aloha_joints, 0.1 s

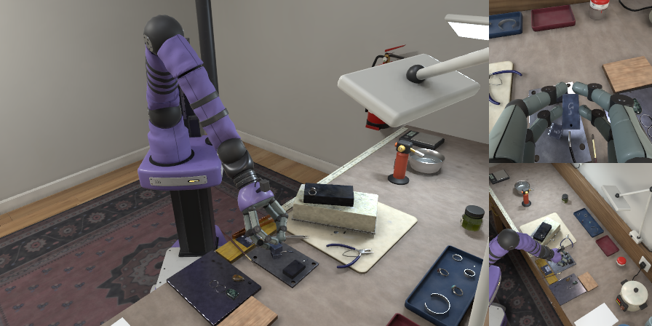R joints -19 37 23 122 -153 26 -122, 531 349 99, 59 41 -70, 57 -82 0, 5, tips 18 -11 145, 18 10 145, -18 18 147, -18 -18 147. Torso joints 502. Camera 1219 318 679, -88 -4 -47, -2 100 -5
[-0.323, 0.638, 0.401, 2.130, -2.674, 0.449, -2.133, 0.04, 0.018, -0.011, 0.145, 0.018, 0.010, 0.145, -0.018, 0.018, 0.147, -0.018, -0.018, 0.147, 0.502]

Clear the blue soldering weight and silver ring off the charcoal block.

[-0.277, 0.713, 0.452, 2.130, -2.687, 0.520, -2.164, 0.00, 0.018, -0.003, 0.142, 0.018, -0.001, 0.141, -0.018, -0.001, 0.140, -0.018, 0.001, 0.140, 0.501]
